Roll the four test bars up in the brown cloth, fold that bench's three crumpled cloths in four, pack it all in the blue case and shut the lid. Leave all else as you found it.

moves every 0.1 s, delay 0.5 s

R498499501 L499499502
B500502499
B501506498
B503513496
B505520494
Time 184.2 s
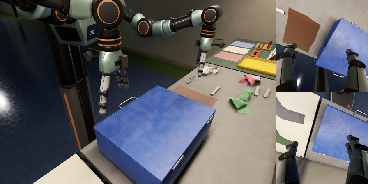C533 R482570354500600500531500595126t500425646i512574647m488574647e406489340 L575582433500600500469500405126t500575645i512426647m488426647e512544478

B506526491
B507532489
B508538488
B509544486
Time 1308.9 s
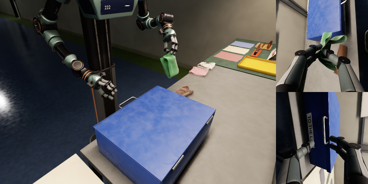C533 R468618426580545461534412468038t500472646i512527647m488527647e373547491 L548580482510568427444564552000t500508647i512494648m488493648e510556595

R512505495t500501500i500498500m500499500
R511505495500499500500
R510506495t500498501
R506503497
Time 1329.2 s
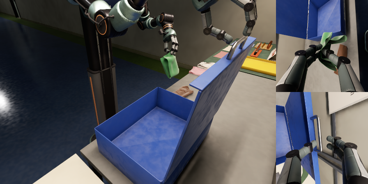C533 R556521351563574477556436447023t500480645i512520647m488520647e474527408 L548580482510568427444564552000t500508647i512494648m488493648e510556596

R498498502
R498498503
R498498502
hold
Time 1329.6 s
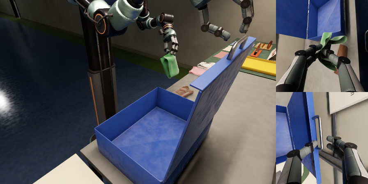C533 R556522351562575477556437447024t500479646i512520647m488520647e474527407 L549580481510568427444564552000t500508647i512494648m488493648e510556595

hold
hold
hold
R498499501
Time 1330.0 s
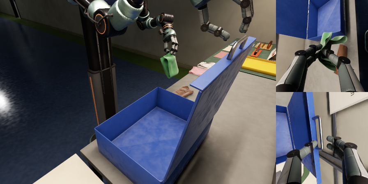C533 R556521352563575477556437447024t500479646i512520647m488520647e474527408 L549580482510568427444564552000t500508647i512494648m488493648e510556595

R497500502t500498500i500501500m500501500
R490504510501499499500t500490500i500510500m500510500 L503497494500500501500
R481510522501498498500t500484500i500516500m500516500 L508495486501500502500
R475514528502497497500 L510494480501501503500
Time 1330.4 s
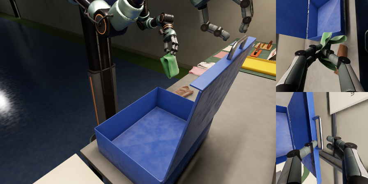C533 R556521351562575477556437447024t500479646i512520647m488520647e474527408 L549580482510568427444564552000t500508647i512494648m488493648e510556595

R474515529503496497500 L509494479502501503500
R473515530503496497500 L510493479
R473515531502497497500 L510493480501501502500
R474514531503497497500 L510493481501501503500
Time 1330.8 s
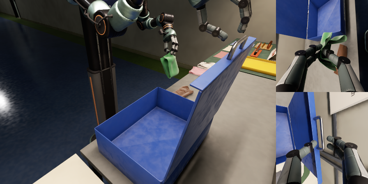C533 R553522354563574478556437447034t500474646i512525647m488525647e472533409 L550580480509568427443564552000t500508647i512494648m488493648e510560590

R474515532503496498500 L510493481501501503500
R476517530503496498500 L510494480502500503500
R479521528504497498500 L509496480502500502500
R481524526504497498500 L507497481501500502500
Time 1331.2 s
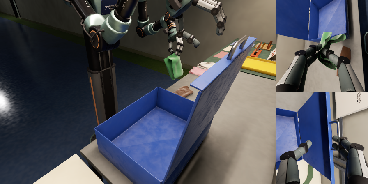C533 R543529366567572484556436447056t500463646i512536647m488536647e462546414 L555577471506569428442561554000t500508647i512494648m488493648e511569572

R483526526504497499500 L506498481501501502500
R484528527505497499500 L506498481501501502500
R485528527505496499500 L506498482501500502500
R484529527505496499500 L507499481501500502500
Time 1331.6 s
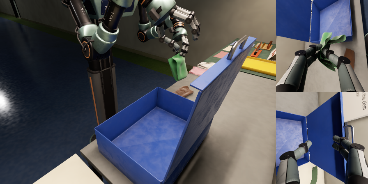C533 R533536379571570489556436447056t500463646i512536647m488536647e451557419 L559575462502571430440557556000t500508647i512494648m488493648e513572555

R484528527505497499500 L507499480501500502500
R485528526505497499500 L506499481501501502500
R485528526504497499500 L506498482501501502500
R484529527504497499500 L507498482501500503500
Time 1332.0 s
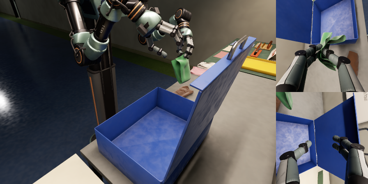C533 R526548390572569496557438446056t500463646i512536647m488536647e439565427 L562575454499572431439554558000t500508647i512494648m488493648e514573542

R485528527505497498500 L506499482501500503500
R484529527505496499500 L506499481
R485527526504496499500 L506498481501500502500
R484529527504497499500 L507498480501500502500
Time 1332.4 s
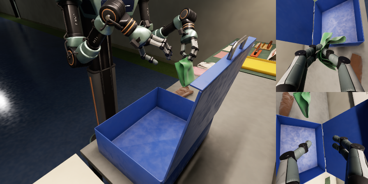C533 R520560401573568505558441444056t500463646i512536647m488536647e426570437 L565575445495573432437551559000t500508647i512494648m488493648e517571531

R485528526505497499500 L506499482501501502500
R484529527505497499500 L507499482501501502500
R485527526504497499500 L506498482501500502500
R489519518503498499500 L504498487
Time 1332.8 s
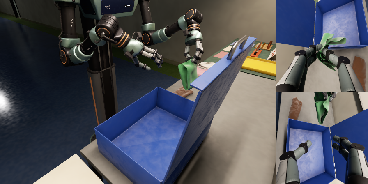C533 R514572412574566512560444443056t500463646i512536647m488536647e413572448 L568575437493574433436548560000t500508647i512494648m488493648e520568522

R495508508 L501499496500500501500
hold
R500499501 L500499501
hold
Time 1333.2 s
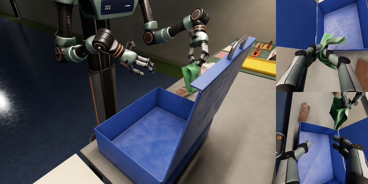C533 R508584423574564519561446442056t500463646i512536647m488536647e403571459 L571575429489575434435544562000t500508647i512494648m488493648e524564515

hold
R500499501
R501499500 L499498502
hold
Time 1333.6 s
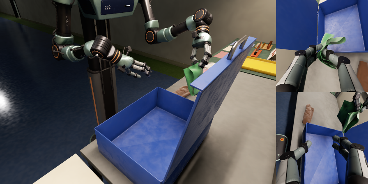C533 R506588426575563522562447442056t500463646i512536647m488536647e401570461 L571575426488575435434543562000t500508647i512494648m488493648e525564514

L500499502
hold
hold
hold
